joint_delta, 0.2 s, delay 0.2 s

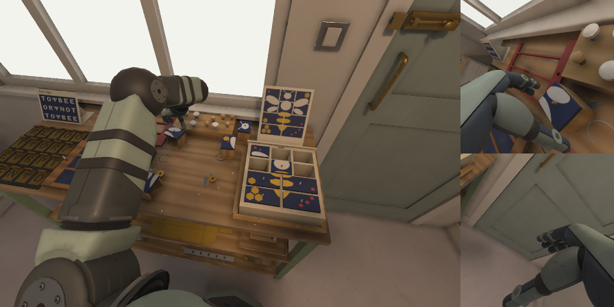R joints 153 -12 -61 124 -57 -9 -17, 430 -356 262, 0 0 -100, 100 0 0, 81, tips 13 -10 103, 18 89 104, 3 90 105, -11 90 102. L joints 118 21 8 64 56 -21 30, 568 489 115, -1 1 -100, -11 -99 0, 79, tips 13 7 104, 20 -85 105, 5 -85 105, -8 -34 55. Torso joints 699. Base. Head 26 49. Camera 125 35 629, 59 29 -75, 44 -90 0

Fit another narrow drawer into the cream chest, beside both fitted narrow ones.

R500500500501500500499500 L462502478420495459482499t500500500i500500500m500500500r500500499
